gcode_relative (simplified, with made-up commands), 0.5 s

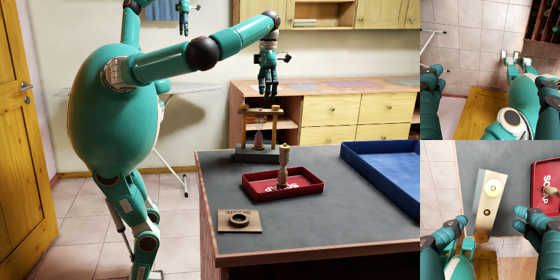R 507 -299 1115, 0 -1 -100, 1 -100 1, 65, tips 0 -41 145, 12 41 147, -12 41 147. L 289 331 1297, 0 0 -100, 0 -100 0, 126, tips 0 75 145, 12 -74 147, -12 -74 147. Base. Camera 127 -1403 1355, 15 93 -34, 99 -16 -1

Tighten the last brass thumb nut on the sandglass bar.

T1 G91 G1 X-54.2 Y7.6 Z16.7 A0.0 B0.0 C0.0 S70.1
